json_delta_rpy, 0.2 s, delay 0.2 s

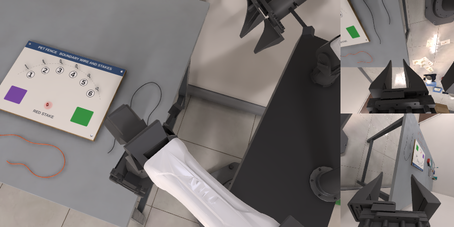R 286 -243 946, 49 64 -60, 64 20 74, 75. L 384 183 943, 24 15 -96, -97 -2 -25, 30. Camera 234 311 1635, 19 -34 -92, -88 -48 0

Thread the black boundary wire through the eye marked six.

{"right": {"position": {"x": 24.7, "y": -19.2, "z": -15.2}, "rotation": {"roll": -9.2, "pitch": -0.4, "yaw": 4.6}}, "left": {"position": {"x": 39.6, "y": -18.0, "z": -15.6}, "rotation": {"roll": 9.4, "pitch": 3.7, "yaw": -7.3}}}
